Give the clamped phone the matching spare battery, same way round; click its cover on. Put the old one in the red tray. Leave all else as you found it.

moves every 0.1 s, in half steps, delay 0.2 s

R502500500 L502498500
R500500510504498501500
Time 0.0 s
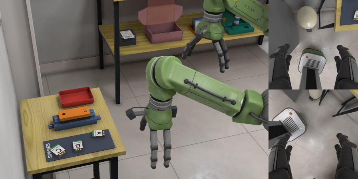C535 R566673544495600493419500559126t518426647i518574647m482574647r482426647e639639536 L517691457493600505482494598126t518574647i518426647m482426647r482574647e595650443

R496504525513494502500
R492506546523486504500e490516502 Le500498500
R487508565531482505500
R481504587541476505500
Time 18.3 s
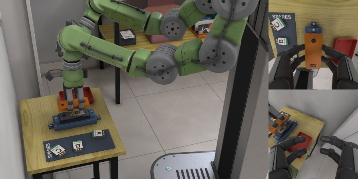C535 R439691574452571448427500568034t518475630i518525631m482525631r482475631e543657585 L451704523495600498471500596039t518528646i518473646m482473646r482528646e526649497

Ri500501500m500501500r500499500 L518464460492486510500t500476491i500536485m500536485r500464485
R504498494500502502500i500501500m500501500r500499500 L529480436486478514500t500477492i500534486m500534486r500465486
R508502474500508502500 L533486426484474516500r500466486
R514510450500514500500 L533488422484472518500t500478493i500533487m500533487r500466487
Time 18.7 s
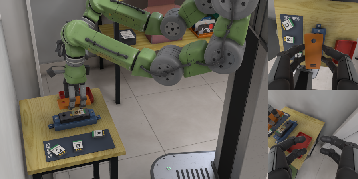C535 R439691573451570448427500569036t518474630i518526631m482526631r482474631e543658585 L454698515489599492462503592039t518528646i518473646m482473646r482528646e533650494

R519516424500520500500 L533490422482472518500r500467487
R521518406500526500500 L533490422482472518500
R523520398500530500500 L533490424482472518500
R525520396500530502500 L533490424482472518500t500479493i500531488m500531488r500468488
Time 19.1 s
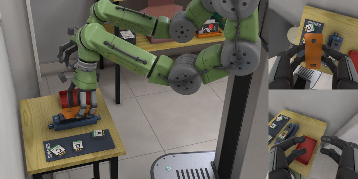C535 R442695559445571456438500578037t518474630i518526631m482526631r482474631e553659581 L460695498479595478444507582039t518528646i518473646m482473646r482528646e545654489

R525520396500530502500 L531490424482474518500
R523520398500530500500 L531490424482474516500
R521520404500528500500 L531490424482472516500
R521518412500524502500 L531490424482472518500
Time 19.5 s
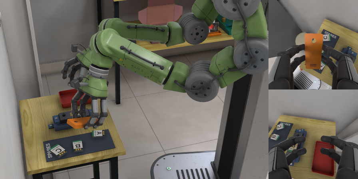C535 R446699537436571470457500590037t518474630i518527631m482527631r482474631e559660581 L467693481472588462428507569039t518528646i518473646m482473646r482528646e556657485

R517512432498518502500 L531490426482472518500
R512508456498514500500 L531488428482474518500
R506502478 L531488430482476516500
R504500494500502500500 L527490438484476514500
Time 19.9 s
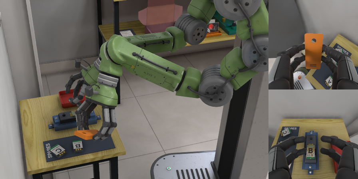C535 R449702523432570479470500595037t518474630i518527631m482527631r482473631e556660579 L473691465471579446415504552039t518528646i518473646m482473646r482528646e565659483

L522494454488482512500
L514496470492488508500
L508496484496494504500
hold
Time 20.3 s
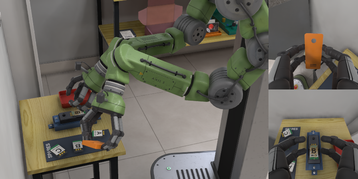C535 R450702522432570480471500596037t518474630i518527631m482527631r482473631e555660579 L478689454472571436408500540039t518528646i518473646m482473646r482528646e570660482

hold
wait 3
R502500502
L502500502
hold
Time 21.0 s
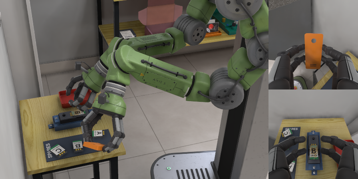C535 R450702522432570480471500596037t518474630i518527631m482527631r482473631e556660579 L478689453472571435408500540039t518528646i518473646m482473646r482528646e570660482

hold
hold
R500520500t500502500i500498499m500498499r500502499
R500540500t500504499i500493498m500493498r500507498
R502544502t500502499i500498499m500498499r500502499
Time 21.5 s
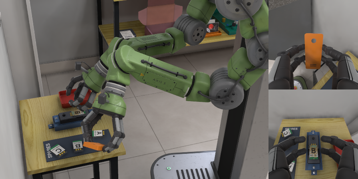C535 R449704522432570480471500596036t518474630i518526630m482526630r482474630e555660579 L478689453472571435408500540039t518528646i518473646m482473646r482528646e570660482

R502534502t500504499i500494498m500494498r500506498
R502528502t500498501i500502501m500502501r500498501
R500522500
R502514502
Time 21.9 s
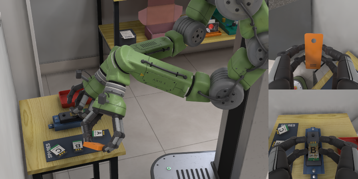C535 R449712522432570480471500596027t518478630i518521629m482521629r482479629e555662579 L478689453472571435408500540039t518528646i518473646m482473646r482528646e570660482

Ri500502501m500502501r500498501
R504504502500500498500
Rr500497501
Rm500503502r500497502
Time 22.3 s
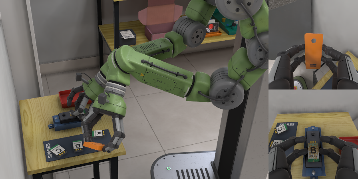C535 R449713522432570479471500596033t518475631i518524630m482523630r482477630e555662578 L478689453472571435408500540039t518528646i518473646m482473646r482528646e570660482

Rt500504500i500497500m500499501r500501501
Rt500506500i500495500m500496501r500504501
Ri500495500
R502506502t500503500i500495500m500495500r500505500
Rt500502500i500495500m500501500r500499500
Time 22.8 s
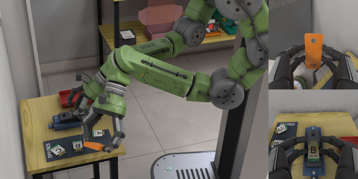C535 R449713522432571479471500596026t518479631i518521631m482522630r482478630e555662578 L478689453472571435408500540039t518528646i518473646m482473646r482528646e570660482

Rt500502500r500499500
Rt500503500i500498500
Rt500502498i500494497m500493498r500507498
Rt500508494i500485490m500483492r500517492
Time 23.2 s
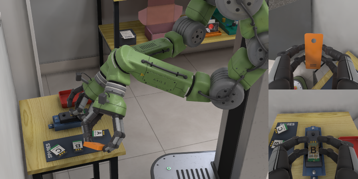C535 R449713522432571479471500596018t518482631i518516631m482522630r482478630e555662578 L478689453472571435408500540039t518528646i518473646m482473646r482528646e570660482

Rt500513491i500477484m500473485r500526485
Rt500513492i500480486m500472483r500527483
Rt500506497i500491495m500475485r500525485
Rt500502500i500495499m500479490r500521490
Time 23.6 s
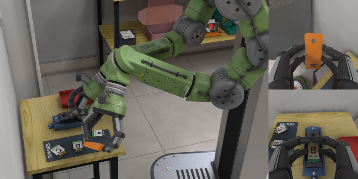C535 R449714522432571479471500596000t518490625i518503622m482520629r482480629e555662578 L478689453472571435408500540039t518528646i518473646m482473646r482528646e570660482

Rt500493506i500513508m500496502r500504502
Ri500513507m500495502r500505502
Rm500494502r500506502
Rt500498501m500493500r500507500
Rm500492500
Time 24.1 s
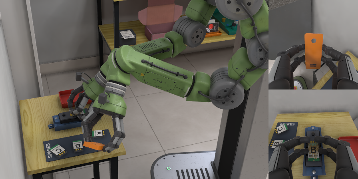C535 R449713522432571479471500596014t518484631i518514630m482521631r482480632e555662578 L478689454472571435408500540039t518528646i518473646m482473646r482528646e570660482

Rm500491499r500508499
Rm500490498r500509498
Rr500510498
R500504500m500489497r500511497
R500502500m500488497
R500498502m500488496r500512496
R500494502m500487495r500513495
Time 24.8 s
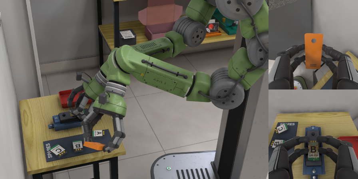C535 R450713522433571480471500596016t518484631i518516630m482521633r482480633e555662578 L478689454472571435408500540039t518528646i518473646m482473646r482528646e570660482

R500492500m500486494
R500488500r500514494
R500486500m500485493r500515493
R500486500r500516492
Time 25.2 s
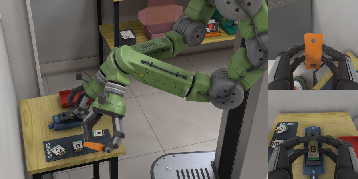C535 R449712522433571480471500596016t518484631i518516630m482520633r482480633e555662579 L478689453472571435408500540039t518528646i518473646m482473646r482528646e570660482

R502486500m500484492
R502482500m500484491r500517491
R502474500m500483491r500517491
R502468502m500483490r500518490
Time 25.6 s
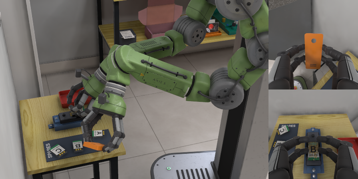C535 R449709522432571479471500596016t518484631i518516630m482520633r482480633e555661579 L478689453472571435408500540039t518528646i518473646m482473646r482528646e570660482

R502478502r500518489
Rm500482490r500519489
R502498500m500481490r500519489
Rm500481489r500520489
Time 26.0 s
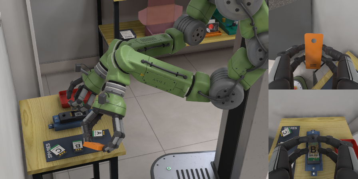C535 R449705522432571480471500596016t518484631i518516630m482520632r482480632e555660579 L478689453472571435408500540039t518528646i518473646m482473646r482528646e570660482

R500498502500498500500m500480489r500520488
R500500508500492500500m500480488r500521488
R498500516500484500500m500479488r500521487
R498500526500474500500m500479487
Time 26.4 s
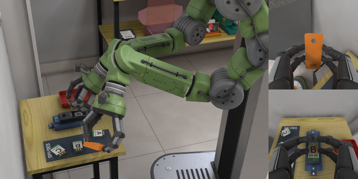C535 R449705523433571478469500595016t518484631i518516630m482520632r482480632e556660579 L478689453472571435408500540039t518528646i518473646m482473646r482528646e570660482

R496498534500466500500m500478487r500522486
R496498536500464500500m500478486
R494496536500464502500m500477486r500523486
R496498536500462502500r500523485
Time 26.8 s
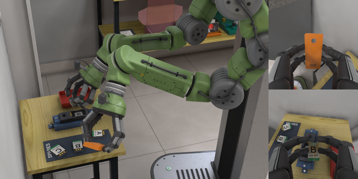C535 R448705529440571464449500586016t518484631i518516630m482520632r482480632e558660580 L478689454472571435408500540039t518528646i518473646m482473646r482528646e570660482

R494498536500462500500m500477485r500524485
R494498534500462500500m500476485r500524484
R494498534500462500500m500476484r500525484
R496498534500464500500m500475484
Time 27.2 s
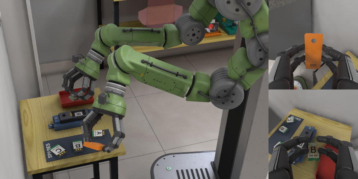C535 R447704536451571449427500569016t518484631i518516630m482520632r482480632e554660580 L478689453472571435408500540039t518528646i518473646m482473646r482528646e570660482

R494498534500464500500r500526483
R494498534500464500500m500474483
R494500534502462500500r500527482
R494506534502464500500m500473482
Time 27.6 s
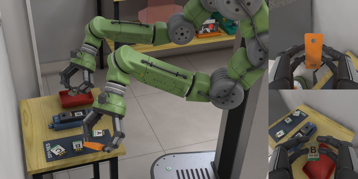C535 R446704543466570437412500547016t518484631i518516630m482520632r482480632e545660581 L478689454472571435408500540039t518528646i518473646m482473646r482528646e570660482

R494516530500468500500r500527481
R498538520500478498500m500473481r500528481
R500556510500490498500m500472481
R502556502m500472480r500528480 L502498500
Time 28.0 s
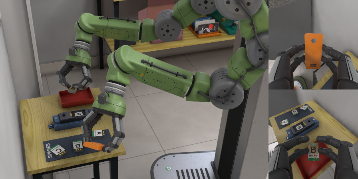C535 R446709549482570431403500526016t518484631i518516630m482520632r482480632e534658584 L478689454472571435408500540039t518528646i518473646m482473646r482528646e570660482

R502546500m500471480r500529480
R502534500502500502500r500529479
R502526500m500471479
R500512500
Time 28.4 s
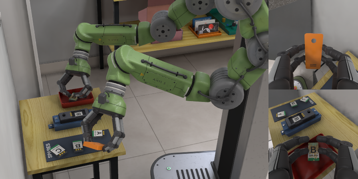C535 R446719549483571431403500524016t518484631i518516630m482520632r482480632e532659584 L478689454472571435408500540039t518528646i518473646m482473646r482528646e570660482

hold
hold
hold
hold
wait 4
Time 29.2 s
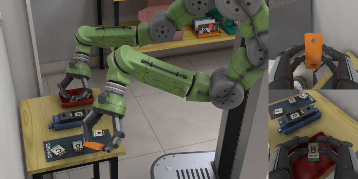C535 R445721549482571432403500524016t518484631i518516630m482520631r482480631e531660584 L478689454472571435408500540039t518528646i518473646m482473646r482528646e570660482

R504500500t500494500i500506500m500476481r500524481
R504498500t500488501i500512500m500482484r500518484
Rt500488499i500513500m500485485r500514485
Rt500492499m500487488r500513488
Rm500488490r500512490
Rt500499500m500490493r500511493
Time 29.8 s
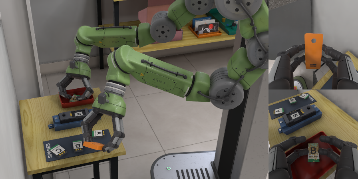C535 R446721549483571432403500524039t518472631i518527631m482520627r482479627e532660584 L478689454472571435408500540039t518528646i518473646m482473646r482528646e570660482

Rm500491495r500509495
R500498500m500493497r500508497
Rm500494498r500506498
Rm500496499r500504499
Rm500498500r500503500
Rm500499502r500501502
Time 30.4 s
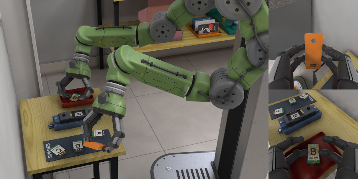C535 R446720549483571432403500524044t518470630i518530631m482521625r482479625e531660584 L478689454472571435408500540039t518528646i518473646m482473646r482528646e570660482

Rm500501502r500499502
Rm500502502r500498502
Rm500503502r500497502
Rm500505502r500495502
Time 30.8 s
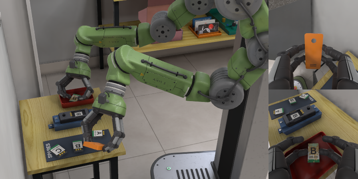C535 R446720549483571432403500524044t518470630i518530631m482522628r482478628e531660584 L478689454472571435408500540039t518528646i518473646m482473646r482528646e570660482

Rm500506502r500494502
Rm500505501r500495501
hold
Rr500498500
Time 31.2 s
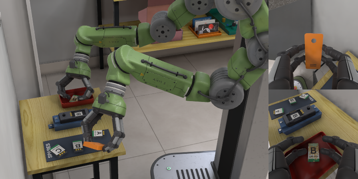C535 R446720549483571432403500524044t518470630i518530631m482528630r482473630e531660584 L478689454472571435408500540039t518528646i518473646m482473646r482528646e570660482

R502496500
R502476500
R502452498
R502426492
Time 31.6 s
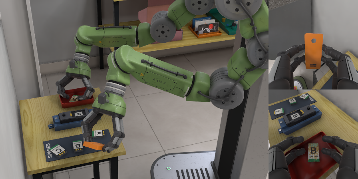C535 R446719549483571432403500524044t518470630i518530631m482529630r482470630e532659584 L478689454472571435408500540039t518528646i518473646m482473646r482528646e570660482

R506412482500496500500t500503500i500498500m500498500r500502500e504488496
R510430452500488500500i500497499m500497499r500503499e496492490
R515464420500482498500t500508497i500488496m500489496r500511496
R519490400498478498500t500499500i500499500m500499500r500501500 Li500531489r500467487
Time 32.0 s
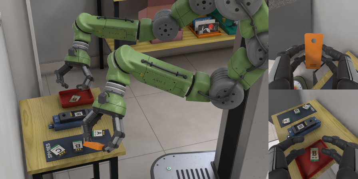C535 R447703544484571431402499521040t518472630i518529630m482528630r482471630e533657582 L478689454472571435408500540039t518528646i518473646m482473646r482528646e570660482

R519498396498478500500t500505499i500492498m500492498r500508498
R519500396498478500500t500498501i500504502m500504502r500497502
R521500396500478500500t500499501m500503502
R519500396500478500500
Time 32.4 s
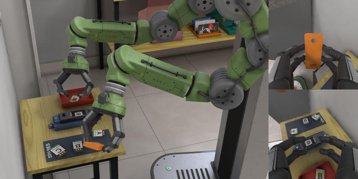C535 R451702523496571430400500506030t518476629i518522629m482522628r482478629e530656577 L478689454472571435408500540039t518528646i518472646m482473646r482528646e570660482

R519500396498478500500
R519500398498478500500
R519502400498478502500 Li500530489m500530489r500468488
R517512410500482502500
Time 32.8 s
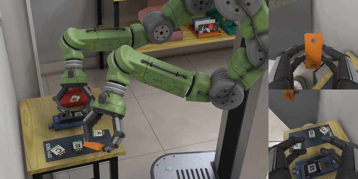C535 R455703500508571430401500489037t518474630i518526630m482526631r482474630e523653569 L478689454472571435408500540039t518528646i518472646m482473646r482528646e570660482

R515522426500486500500
R510532456500492500500
R504534484
R502524500
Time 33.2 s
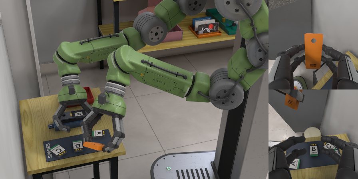C535 R458707485516571431402500478037t518474630i518526630m482526631r482474630e517651561 L478689453472571435408500540039t518528646i518472646m482473646r482528646e570660482

R502508504498500500500
R502500504
hold
hold
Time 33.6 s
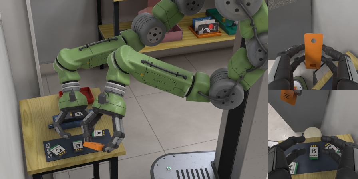C535 R458710485516571431402500478037t518474630i518526630m482526631r482474630e517651561 L478689453472571435408500540039t518528646i518472646m482472646r482528646e570660482

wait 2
R500520500t500501500i500498500m500499500r500501500
R500540500
R500544500i500499500
R500534502
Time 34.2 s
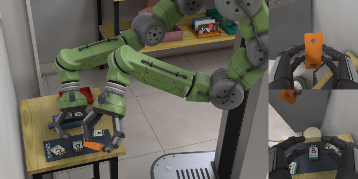C535 R458713484516571431402500478036t518474631i518526630m482526631r482474630e515651560 L478689453472571435408500540039t518528646i518472646m482472646r482528646e570660482

R500528502500502502500
R502522502
R502512502
R502504502
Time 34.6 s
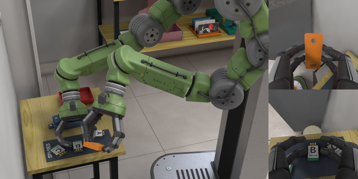C535 R458721484515571431402500479034t518475630i518525630m482525631r482475630e514652559 L478689453472571435408500540039t518528646i518472646m482473646r482528646e570660482

Rr500500501
hold
Rt500502500i500498500m500498500r500502501
Rt500505500i500495500m500495500r500504500
hold
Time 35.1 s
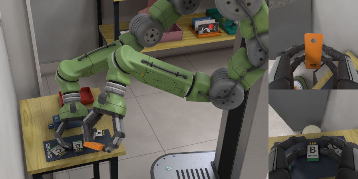C535 R458721484515571431402500479034t518475631i518525630m482525630r482475630e514651559 L478689453472571435408500540039t518528646i518472646m482473646r482528646e570660482

Ri500495500m500496500r500505500
Rt500502500m500496500
Rt500502500m500500501r500499500
Rt500499499i500498499m500497499r500502499
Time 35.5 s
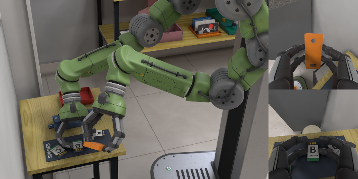C535 R457721484515571431402500479024t518480631i518520630m482521630r482477630e514651559 L478689453472571435408500540039t518528646i518472646m482473646r482528646e570660482

Rt500505496i500489494m500488494r500512495
Rt500511493i500480488m500479488r500522489
Rt500515491i500478485m500475484r500526485
Rt500508496i500487493m500477487r500524487
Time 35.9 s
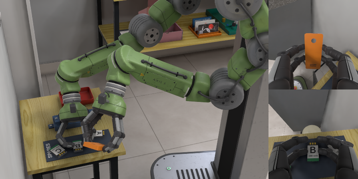C535 R458722484515571431402500479007t518485627i518509625m482519629r482478629e514652559 L478689453472571435408500540039t518528646i518472646m482473646r482528646e570660482

Rt500492507i500515510m500499502r500504502
hold
Rr500505502
R504502500t500498501m500497501
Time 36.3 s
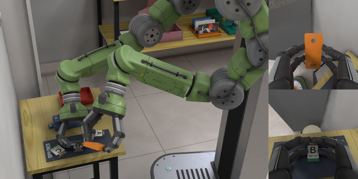C535 R457721485515571431402500479011t518484630i518512628m482520630r482478630e514651559 L478689454472571435408500540039t518528646i518472646m482473646r482528646e570660482

R504494500r500506501
R504480500i500501500m500496500r500506500
R502454500m500494499r500507499
R500430502m500494498r500507498
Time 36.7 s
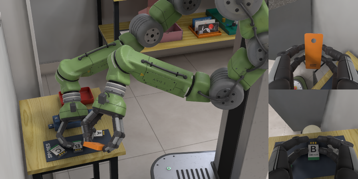C535 R458720485515571431402500479019t518482631i518518631m482522633r482480633e515652560 L478689453472571435408500540039t518528646i518472646m482473646r482528646e570660482

R502426510500510500500m500493497r500507497
R500436520500522500500m500492496
R498462530500532500500r500507496
R496486534498536500500m500491496
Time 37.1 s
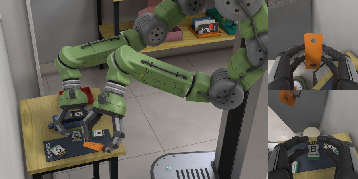C535 R457706486509571430401499487019t518482631i518518631m482521633r482480633e521652563 L478689453472571435408500540039t518528646i518472646m482472646r482528646e570660482

R496498534498538498500m500491496r500508495
R496500532500538500500m500490495 Lt500480494
R496500532500538500500r500509495e550524524 Le498498500
R498500532500538500500m500490495r500509495
